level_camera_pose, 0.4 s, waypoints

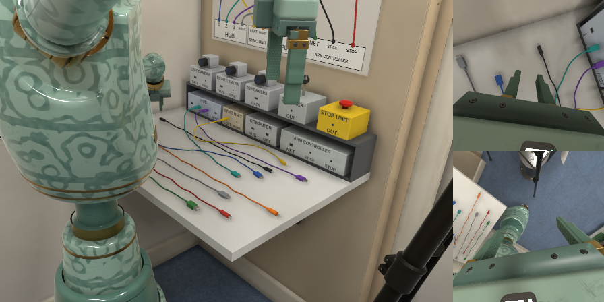R 85 160 575, 0 100 0, 10 0 -99, 110. L -248 516 1458, -8 87 49, 98 -1 18, 32. Base. Camera 611, 2 43 90, 100 -4 0
R521540394500600500510500401110 L438629614492587549598499518032 B500500500

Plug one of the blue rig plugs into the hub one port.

L428634605478587544589499546032
